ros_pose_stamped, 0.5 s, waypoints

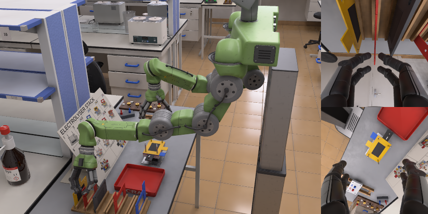R 445 -74 235, 0 0 -100, 82 57 0, 126, tips 18 -74 147, 18 74 147, -18 74 147, -18 -74 146. L 619 398 124, -1 52 -85, -100 -1 0, 15, tips 19 16 147, 18 -16 147, -18 -16 146, -18 15 146. Base. Camera -21 1324 1076, 26 -84 -48, -96 -28 -4
right_pose: {position: {x: 0.4445, y: -0.0740, z: 0.2349}, orientation: {x: 0.463, y: 0.886, z: 0.000, w: 0.002}}
right_gripper: {position: 0.1261}
right_thumb: {thumb_x: 0.0184, thumb_y: -0.0737, thumb_z: 0.1468}
right_index: {index_x: 0.0184, index_y: 0.0738, index_z: 0.1468}
right_middle: {middle_x: -0.0184, middle_y: 0.0738, middle_z: 0.1470}
right_ring: {ring_x: -0.0184, ring_y: -0.0739, ring_z: 0.1464}
left_pose: {position: {x: 0.6189, y: 0.3981, z: 0.1238}, orientation: {x: -0.686, y: 0.675, z: 0.193, w: 0.191}}
left_gripper: {position: 0.0152}
left_thumb: {thumb_x: 0.0185, thumb_y: 0.0156, thumb_z: 0.1468}
left_index: {index_x: 0.0184, index_y: -0.0156, index_z: 0.1468}
left_middle: {middle_x: -0.0184, middle_y: -0.0156, middle_z: 0.1464}
left_ring: {ring_x: -0.0184, ring_y: 0.0153, ring_z: 0.1465}
base: {forward: 0.0000, left: 0.0000, turn_left: 0.000}

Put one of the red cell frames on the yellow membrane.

right_pose: {position: {x: 0.4443, y: -0.0744, z: 0.2350}, orientation: {x: 0.463, y: 0.886, z: 0.000, w: 0.002}}
right_thumb: {thumb_x: 0.0184, thumb_y: -0.0738, thumb_z: 0.1469}
right_index: {index_x: 0.0184, index_y: 0.0738, index_z: 0.1469}
right_middle: {middle_x: -0.0184, middle_y: 0.0737, middle_z: 0.1470}
right_ring: {ring_x: -0.0184, ring_y: -0.0738, ring_z: 0.1465}
left_pose: {position: {x: 0.6195, y: 0.3979, z: 0.1235}, orientation: {x: -0.684, y: 0.677, z: 0.197, w: 0.187}}
left_gripper: {position: 0.0000}
left_thumb: {thumb_x: 0.0185, thumb_y: 0.0054, thumb_z: 0.1469}
left_index: {index_x: 0.0184, index_y: -0.0061, index_z: 0.1470}
left_middle: {middle_x: -0.0184, middle_y: -0.0077, middle_z: 0.1465}
left_ring: {ring_x: -0.0184, ring_y: 0.0074, ring_z: 0.1466}
base: {forward: -0.0002, left: -0.0003, turn_left: 0.000}
